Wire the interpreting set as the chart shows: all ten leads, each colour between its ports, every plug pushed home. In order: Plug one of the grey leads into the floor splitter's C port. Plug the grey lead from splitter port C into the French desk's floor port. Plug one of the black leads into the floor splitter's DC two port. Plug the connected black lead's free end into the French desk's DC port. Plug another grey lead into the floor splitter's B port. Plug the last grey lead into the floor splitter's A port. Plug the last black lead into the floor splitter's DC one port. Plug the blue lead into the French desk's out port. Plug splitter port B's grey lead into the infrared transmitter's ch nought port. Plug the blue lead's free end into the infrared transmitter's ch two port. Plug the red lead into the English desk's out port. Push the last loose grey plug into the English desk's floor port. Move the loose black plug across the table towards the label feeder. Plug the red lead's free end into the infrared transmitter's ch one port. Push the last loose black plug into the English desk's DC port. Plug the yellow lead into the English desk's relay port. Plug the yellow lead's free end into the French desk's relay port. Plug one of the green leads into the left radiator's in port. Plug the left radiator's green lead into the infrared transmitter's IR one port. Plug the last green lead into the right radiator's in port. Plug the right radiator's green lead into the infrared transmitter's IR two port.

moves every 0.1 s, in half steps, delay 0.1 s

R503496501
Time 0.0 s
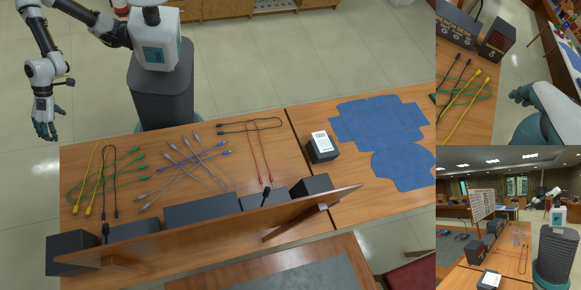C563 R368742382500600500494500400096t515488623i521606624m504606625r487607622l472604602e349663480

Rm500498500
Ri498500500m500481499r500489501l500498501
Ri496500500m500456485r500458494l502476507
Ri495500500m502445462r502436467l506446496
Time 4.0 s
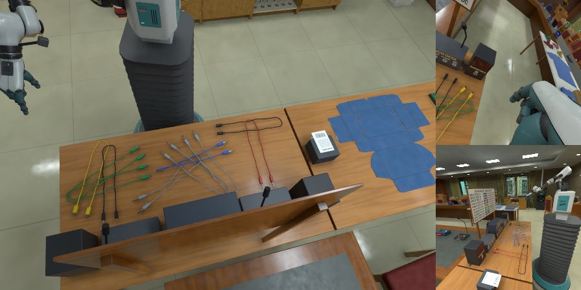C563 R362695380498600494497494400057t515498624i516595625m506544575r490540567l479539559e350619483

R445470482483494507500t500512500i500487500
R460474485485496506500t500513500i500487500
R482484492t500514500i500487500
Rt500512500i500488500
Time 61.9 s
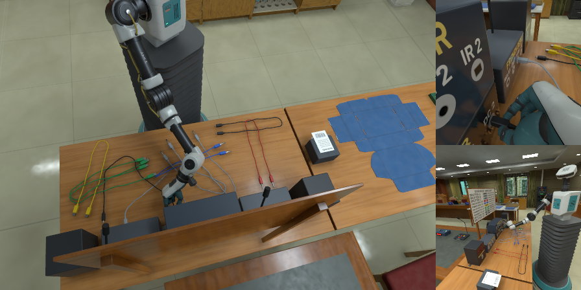C563 R480795317515579440403500476003t516535623i516563625m506545563r490543555l478542550e461738420

Rt500496500
hold
Rt500496501m500499505r500499502l500499501
Rt500496501m500498507r500498506l501498505
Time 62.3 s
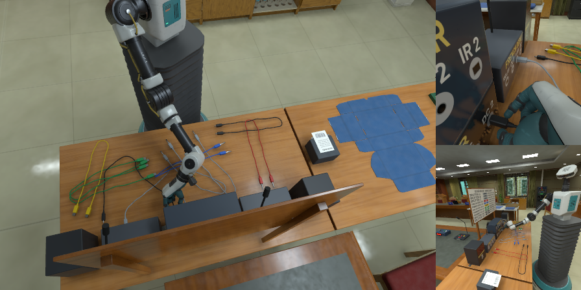C563 R480795317515579440403500476009t515531623i515566625m506545564r490543556l478542550e461738420

Rt500496501m500499507r500498504l501497507
Rt500497501i500501500m500501504r500498506l500499504
Rm500501503r500499505
Rl500500502
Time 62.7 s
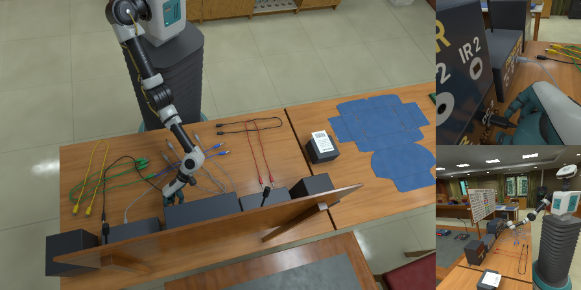C563 R480795317515579440403500476014t515527624i516567625m507544571r490540563l478540556e461738420

Rm500500502
Rr500500502
Rm500500502l500500501
R497496504l500500501
Rm500499501
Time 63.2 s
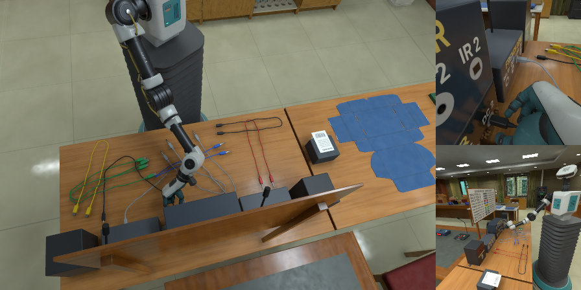C563 R480795317515579440403500476014t515526625i516568625m507544573r490540566l478540558e461738420

hold
hold
R498476513l501499501
R496458525
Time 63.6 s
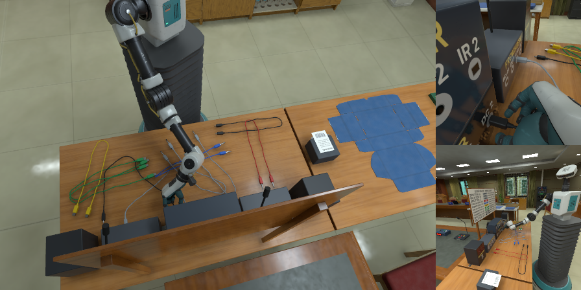C563 R479795318515579440403500476014t515526625i516567625m507543574r490540566l478539559e460739421

R490446549
R483446569
R470450587
R455452593
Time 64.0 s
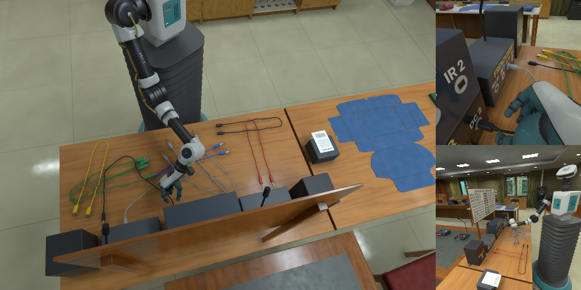C563 R475784331515579441403501476014t515526625i516567625m507543574r490540566l479539560e452749432

R427468572498502501500
R402484538499504503500
R383502503499506503500
R378510485
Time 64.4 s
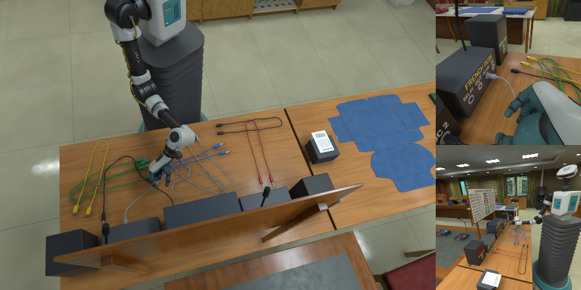C563 R460782338514579440402500478014t515526625i516567625m507543574r490540566l479539560e436755439

R377514476500504500500
R380512477500504500500
R379512479500506500500
R379512479
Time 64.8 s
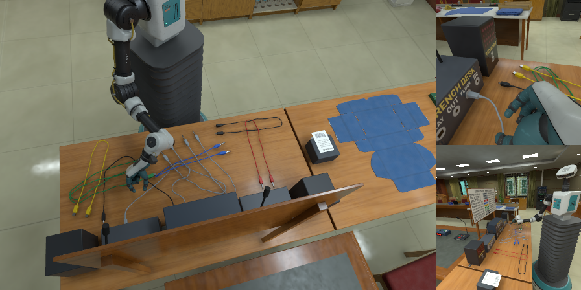C563 R434785333512579440402500481014t515526625i516567625m507543574r490540566l479539560e415753436

R381512478500504500500
R380512477501504502500
R383512477501506502500
R393510479
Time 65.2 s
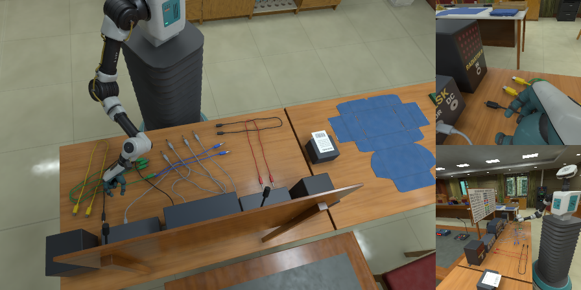C563 R414788328510579439401500483014t515526625i516567625m507543574r490540566l479539560e396745432

R413508483500504500500
R437504489
R466502496
hold
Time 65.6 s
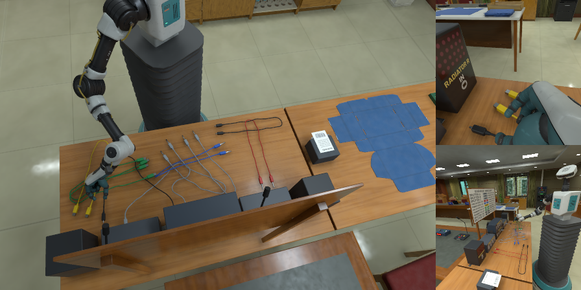C563 R400790326509579439401500485014t515526625i516567625m507543574r490540566l479539560e387738430

R500496500
hold
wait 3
R503498501
R504498500
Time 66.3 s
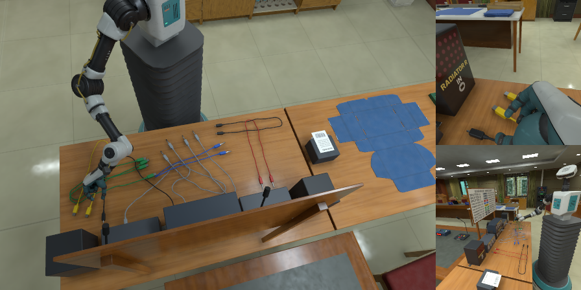C563 R400790326509579439401500485014t515526625i516567625m507543574r490540566l479539560e387738430

hold
hold
hold
R499516514
R498534522
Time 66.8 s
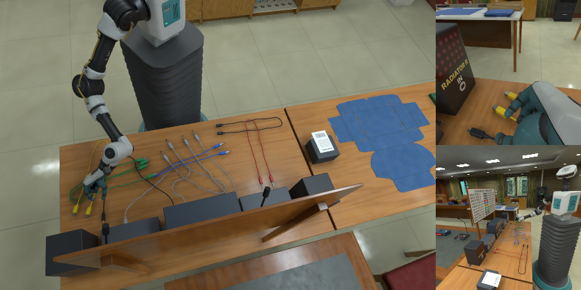C563 R401790326509579439401500485014t515526625i516567625m507543574r490540566l479539560e388739431

R500546512
R506538490
R511524466
R514514456
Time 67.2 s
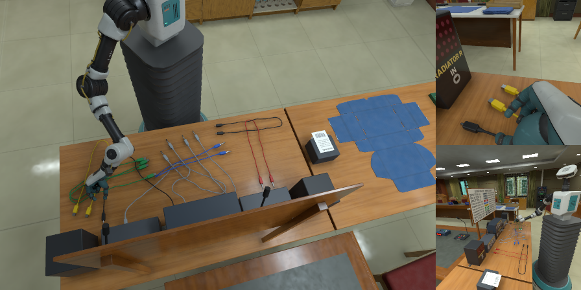C563 R401798326509579439401500485014t515526625i516567625m507543574r490540566l479539560e394743431

R517506447
R515504448
R513508452
R511514462
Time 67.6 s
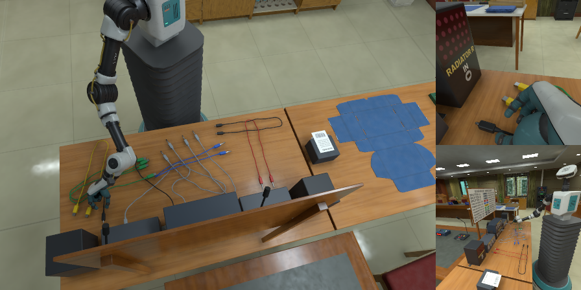C563 R403800316509579440401500485014t515526625i516567625m507543574r490540566l479539560e405744424

R509522479
R503526494
R502520504
hold
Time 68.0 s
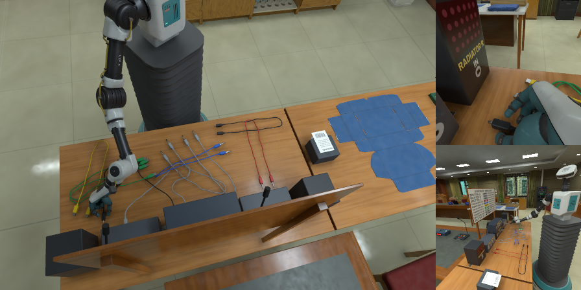C563 R404805312509579440401500485014t515526625i516567625m507543574r490540566l479539560e412744421

hold
R499498503t498499500
hold
Rt498505500i499496500
hold
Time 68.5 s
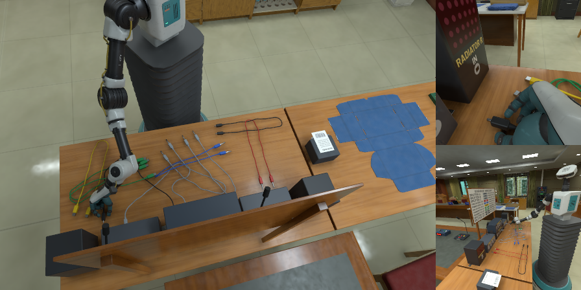C563 R404805312509579439401500485013t516527625i515567625m507543574r490540566l479539560e412744421

Ri500496500
Rt499506499i501495500
Ri501495500
Rt499505500i500495500
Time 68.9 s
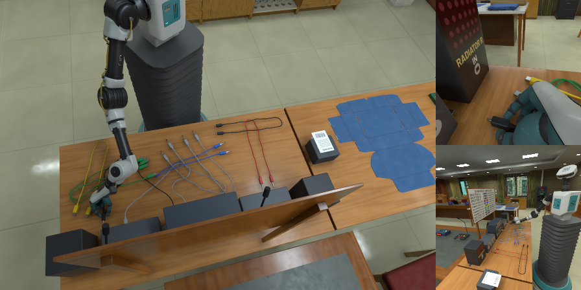C563 R404805312509579439401500485004t516533624i516562625m507543574r490540566l479539560e412744421

R501498502t499504500i500495500
Rt499501499i500498499
Rt499505498i501494498m500500499r500500498l500501499
Rt500510496i502489496m500500497r500500497l500500497
